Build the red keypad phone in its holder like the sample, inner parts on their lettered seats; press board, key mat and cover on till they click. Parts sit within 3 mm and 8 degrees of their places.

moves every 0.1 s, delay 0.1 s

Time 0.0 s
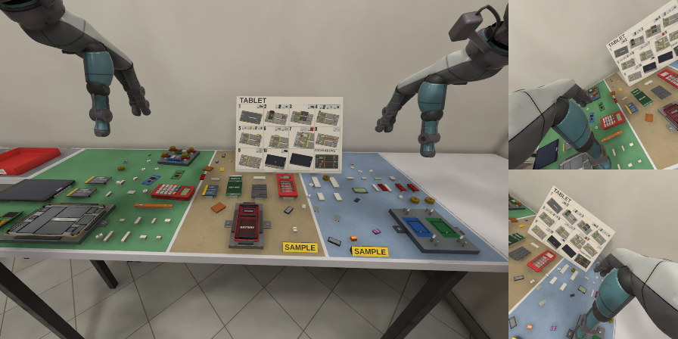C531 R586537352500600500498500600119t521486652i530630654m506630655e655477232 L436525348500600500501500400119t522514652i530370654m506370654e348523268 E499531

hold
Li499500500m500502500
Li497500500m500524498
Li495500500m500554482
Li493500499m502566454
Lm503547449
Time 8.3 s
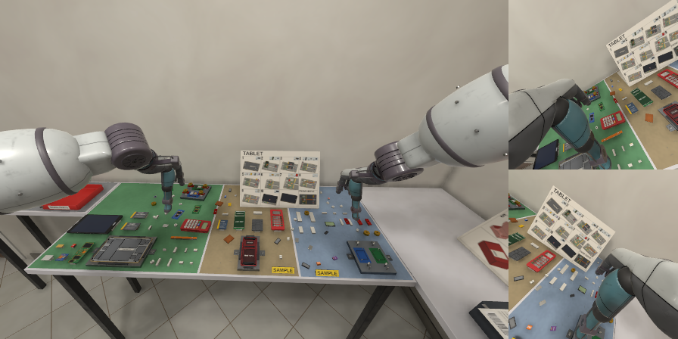C531 R585611383500600500498500600083t521486652i522625654m508555593e621472287 L436599379500600500501500400083t522514652i522374654m508445593e346545279 E499531

R506496499501501499500
R509494497
R511492496501501498500
R513490496
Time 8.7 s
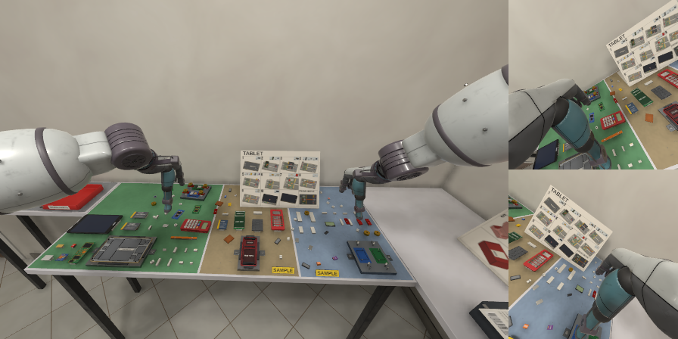C531 R589609382502600501499499600083t521486652i522625654m508555593e622470284 L436599379500600500501500400083t522514652i522374654m508445593e346545279 E499531

R516489495501501497500
R518488494501501497500e505491484
R520486493501501497500e507492482
R523485491501501497500e506492481
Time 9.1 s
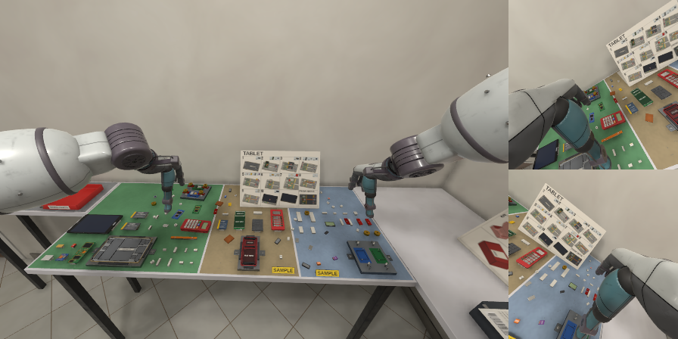C531 R596604380505600502500498600083t521486652i522625654m508555593e624467278 L436599379500600500501500400083t522514652i522374654m508445593e346545279 E499531

R524485489501502496500e506491479
R526485488501502496500e507491477
R526483487501502496500e507491475
R527482485500502496500e507490473
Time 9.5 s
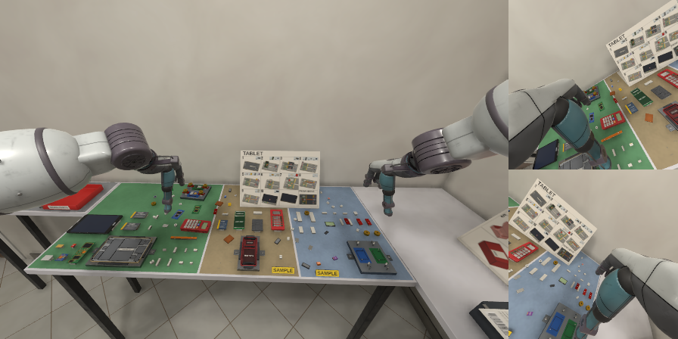C531 R606598375510599504502496600083t521486652i522625654m508555593e627465271 L436599379500600500501500400083t522514652i522374654m508445593e346545278 E499531

R528484483500502496500e508492472
R528483481500502497500e508492470
R527485479500502497500e508493469
R527484478500502497500e509494467
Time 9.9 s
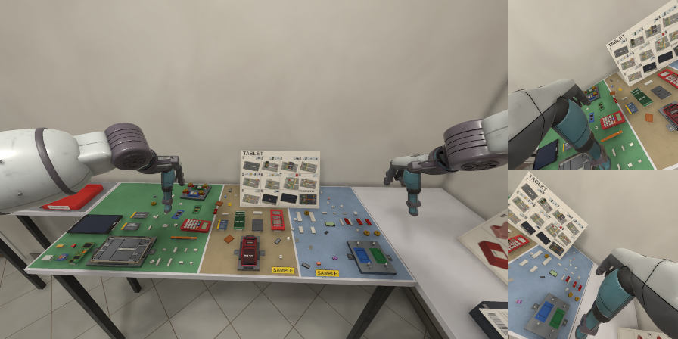C531 R617591368514599504505495600083t521486652i522625654m508555593e631462259 L436599379500600500501500400083t522514652i522374654m508445593e346546279 E499531

R526487476500503497500e509496467
R525487475500502497500e509498466
R524489474499502498500e509500466
R523490473499502498500e509501465
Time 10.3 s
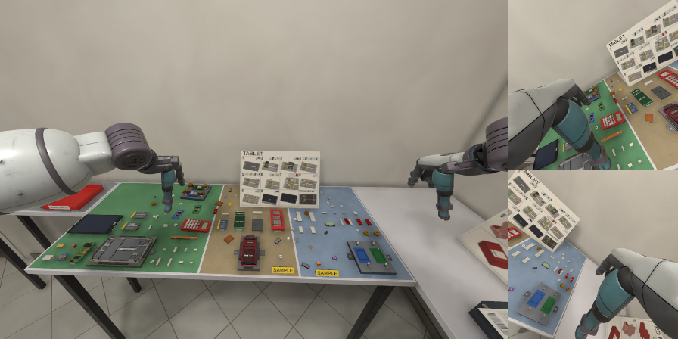C531 R630584357519598504508494600083t521486652i522625654m508555593e637461240 L436599379500600500501500400083t522514652i522374654m508445593e346545279 E499531

R520493472e510503465 L500500500
R518495472499501499500e510505465
R516497472498501500500e510507465
R513499472e510509466
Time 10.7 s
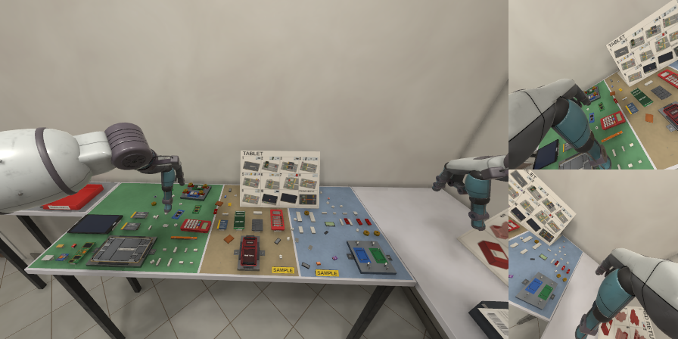C531 R638582345520598503510495599083t521486652i522625654m508555593e642464225 L436599379500600500501500400083t522514652i522374654m508445593e346546279 E499531

R510499473498500500500e510510466
R508501473498499501500e511512467
R506504473497498502500e510515469
R503505474498498502500e510516470
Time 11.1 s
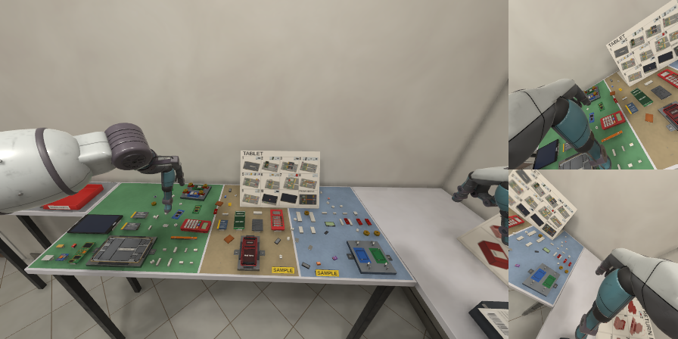C531 R641582334518598501508498600083t521486652i522625654m508555593e647469210 L436599380500600500501500400083t522514652i522374654m508445593e346545279 E499531

R500507476498498502500e510518472
R498506478498497502500e510518472
R495509479498497503500e510520476
R493508481498496503500e509520476
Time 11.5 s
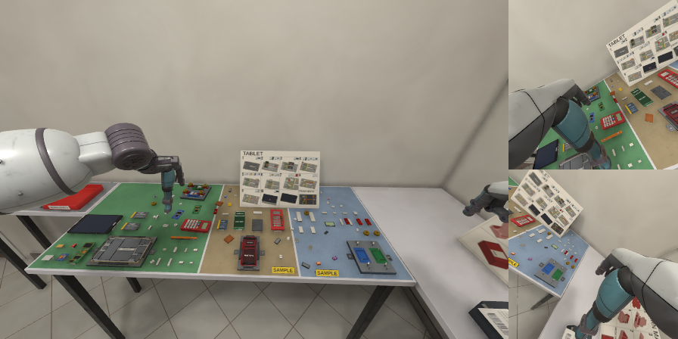C531 R641585325515599499505500600083t521486652i522625654m508555593e650475201 L436599379500600500501500400083t522514652i522374654m508445593e346545279 E499531

R492508482498496503500e509521478
R490509483498495503500e509522480
R489508485499495503500e508522481
R488509486499495503500e508522484
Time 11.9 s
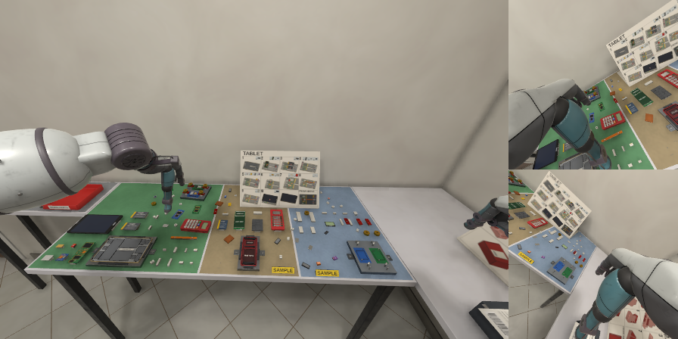C531 R637588317511599499498502600083t521486652i522625654m508555593e654484191 L436599379500600500501500400083t522514652i522374654m508445593e346545279 E499531

R486509488499495503500e508521486
R486507489499494503500e507521487
R486507490499494503500e507520488
R486506492500494503500e506520490
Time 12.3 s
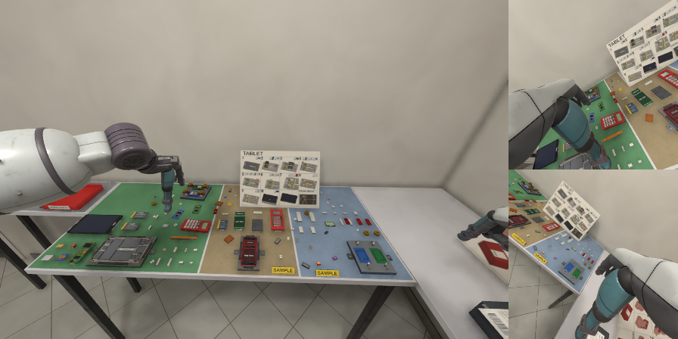C531 R630592311507600499489502599083t521486652i522625654m508555593e658495184 L436599379500600500501500400083t522514652i522374654m508445593e346546279 E499531

R486505493500495503500e506519491
R487506493500495502500e505517493
R487504494500495502500e505516494
R487504495500495502500e505515495
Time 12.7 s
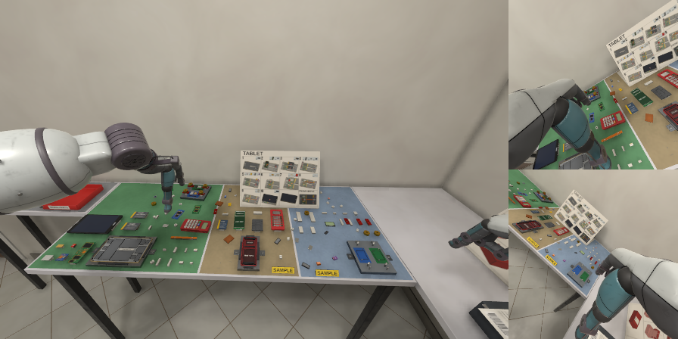C531 R625594309504600499482501598083t521486652i522625654m508555593e660503180 L436599379500600500501500400083t522514652i522374654m508445593e346545279 E499531

R489504496500495502500e504513496
R490503496500496502500e503512497
R491502497500497502500e502510497
R492501497500497501500e502509498
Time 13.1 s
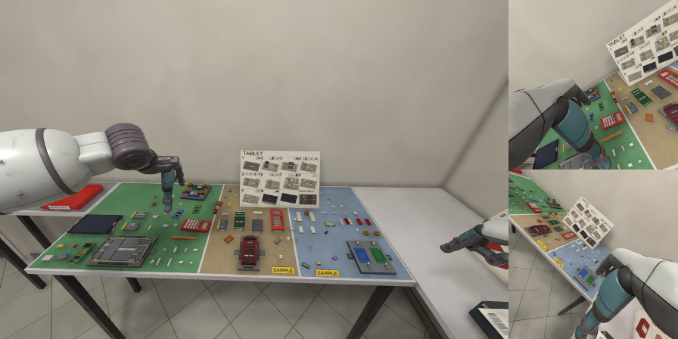C531 R621596307501600500476500597083t521486652i522625654m508555593e661507179 L436599379500600500501500400083t522514652i522374654m508445593e346546279 E499531

R494502498500497501500e502507499
R495501499e502505499
R497501499500499501500e501504500
R498500499500499500500
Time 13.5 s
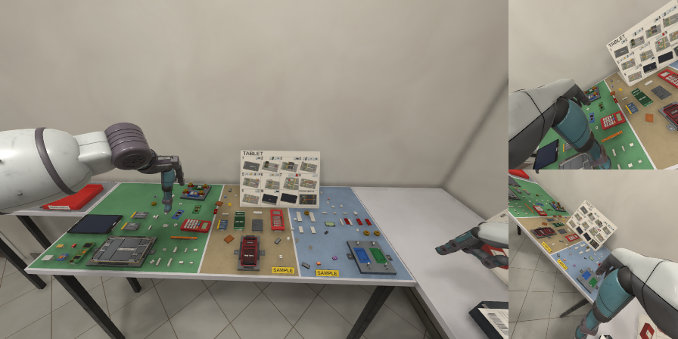C531 R618596306500600500473500596083t521486652i522625654m508555593e662510178 L436599379500600500501500400083t522514652i522374654m508445593e346545279 E499531

hold
R500500500
hold
hold
R500505501500493500500t500502501i499498501 L495502492500503500500t500498501i500502501
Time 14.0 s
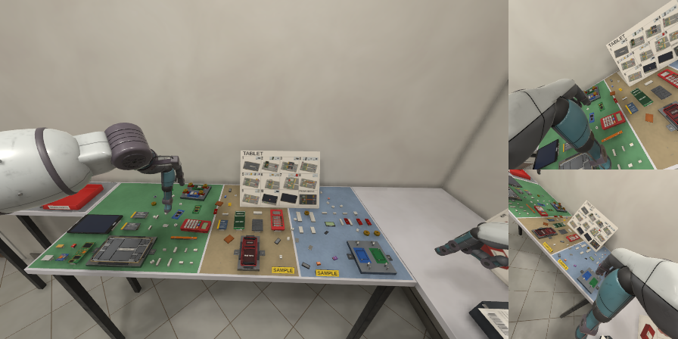C531 R618596306500600500472500596083t521486652i522625654m508555593e662510178 L436599379500600500501500400083t522514652i522374654m508445593e346545279 E499531

R500511501500486500500t500505501i499494500 L489504483500507500500t500495501i500506500
R500517500500478501500t500508501i500491500 L481506473500512500500t500492501i500509500
R500520499500472500500t500510501i500490500 L477507466500515500500t500490501i500510500
R499524499500467500500t500512501i500490500 L473509460500518500500t500488501i500509500
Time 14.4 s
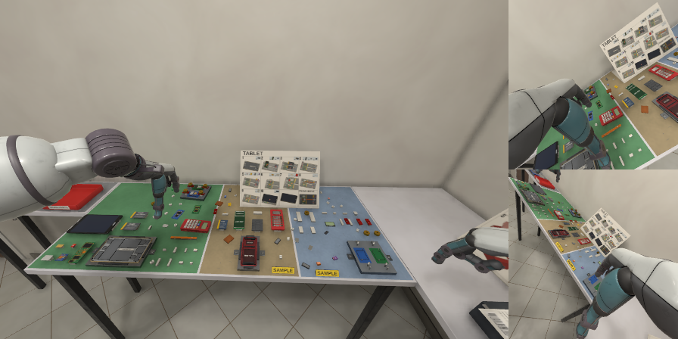C531 R618601306500600500451500587074t521492653i521617654m508555593e664514180 L430601371500600500489500401074t522508653i522383655m508445593e342546270 E499531

R500527500500463500500i500490500 L469510456500520500500i500510500
R500528501500462500500t500505498i500490496 L466511452499522499500t499495498i499510496
R500525501499466500500t500506499i501490490 L464512449499523499500t499494499i500511491
R500519500499474500500t500508500i502490486 L463513447499524499500t500492500i502510486
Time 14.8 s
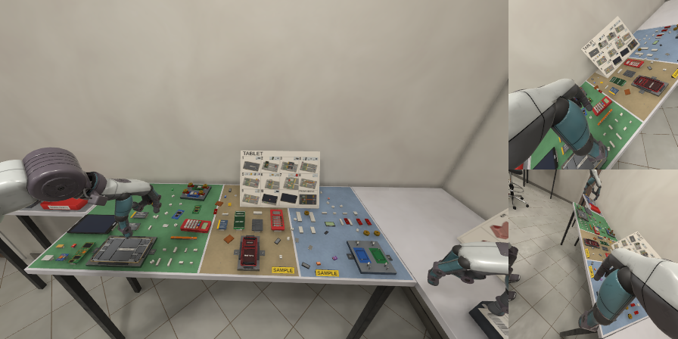C531 R617614306499600501411499546053t522505653i522601650m508555593e671529193 L416606350499600501457500410053t521495653i522399650m508445593e331548237 E499531

R500511500499484499500t500508498i503491485 L462513445499524500500t501492498i503509485
R500505500499492499500t500510492i502491491 L462513444499525500500t501490492i502508490
Rt502512484i502491496 L462512444499525499500t502489484i502509495e502498441
R500501499t502511482i501490499 L462513445498524499500t502489482i501510499e504500445
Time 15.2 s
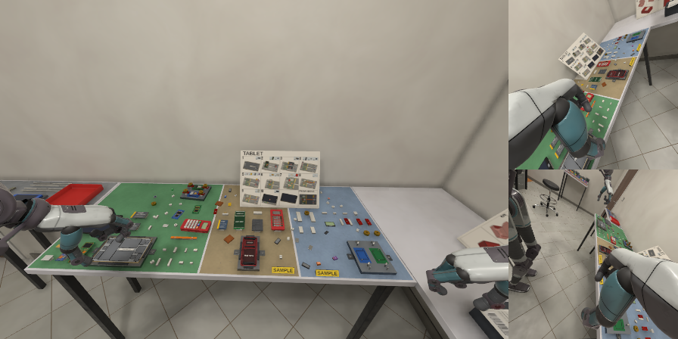C531 R618617306499600500405499532033t523518645i525588636m508555593e673532199 L400611327499600501428500431033t523482645i525411635m508445593e330546210 E499531

Rt502509488i501494500 L463513447498524500500t501491488i501507500e506501452
Rt500509495i500495500 L466511450498523500500t500491495i500505500e506500458
Rt500509499i500496500 L472511459498519500500t500491499i500504500
L479506471499514500500
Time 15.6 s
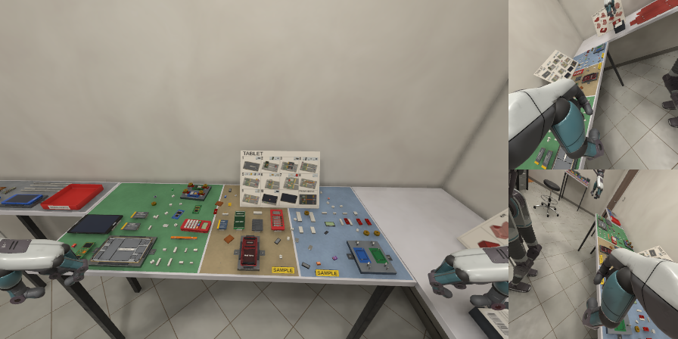C531 R618617307500600500405500532017t524530634i526581636m508555593e673532199 L386616308500600502410501456017t524470634i526419635m508445593e333547192 E499531

Rt500503500 L487506482498509500500t500497500i500502500
Rt500502500i500499500 L493502491t500498500
Rt500502500 Lt500498500
Rt500504500 L500501499499501500500t500496500
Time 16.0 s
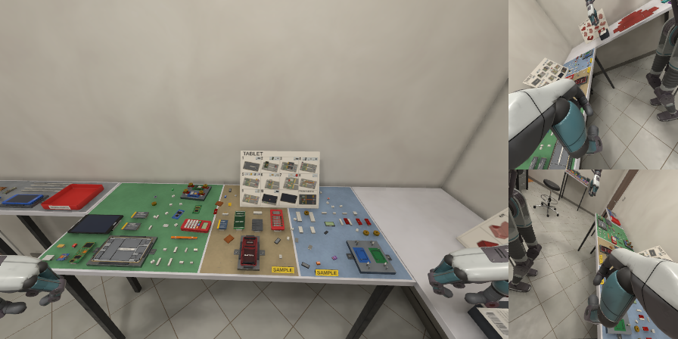C531 R618617307500600500405500532012t524535634i526579636m508555593e673532199 L383617302500600501407500463012t524466634i526421635m508445593e334547188 E499531

Rt501502499i501497499 L500500500t501498499i501503499
Rt500499500i500500499 Lt500500499i500501500
Rt500500499i500500499 E500504
Rt500505498i500496498m500500498 Lt501494498i501505498m500500498 E501523
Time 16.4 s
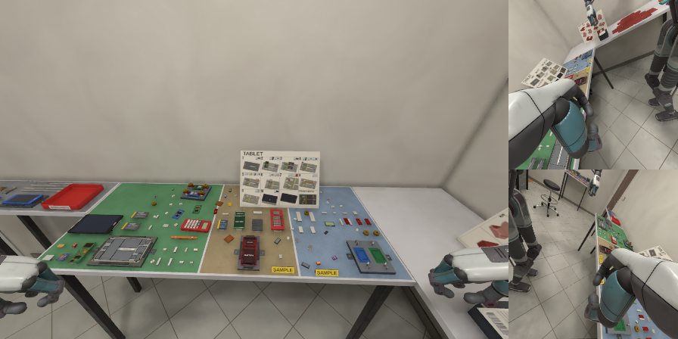C531 R618617307500600500405500532010t524536633i526578635m508555593e673532199 L383617302500600500407500464010t524464633i526422635m508445593e334547189 E499531

Rt501511496i502491496m500499496 Lt501488496i502511495m500501496 E502552
Rt501512496i502489496 Lt501485494i502513493 E503576
Rt501509497i501493497m500500496 Lt501488496i501508496m500500496 E503582
Ri500497499m500500496 Lm501500496 E503565
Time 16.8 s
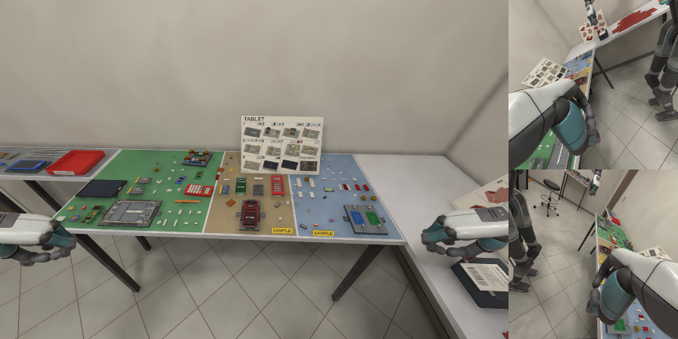C545 R618612309500600500406500533000t525548629i528567630m508554588e673527201 L383612306500600500406500465000t525451628i528434629m508446588e333541193 E500545

Rm500500496 Li500501500m501500496
Rm500500496 Lm500500496
Rt500501500m500500496 Lm500500496
Rm500500496 Lm500500496
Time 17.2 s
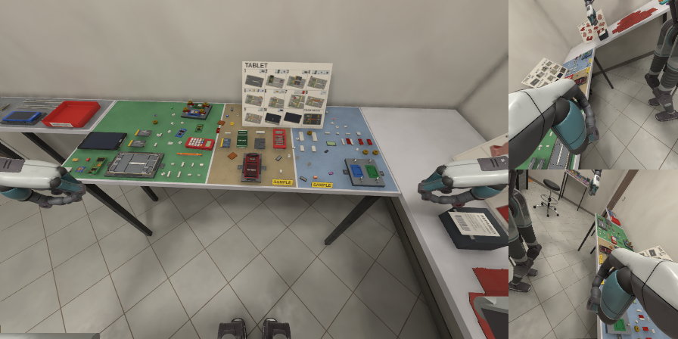C553 R619609310500600500406500534000t525549629i528567631m509554583e672524201 L384609308500600500406500466000t525449629i528433630m509446583e333539196 E500553

Rm500500496 Lt500498498m500500497
Rm500501497 Lm500499497
Li500501500
Rt499492505i499508505m500500513 Lt499509505i498491506m500500513
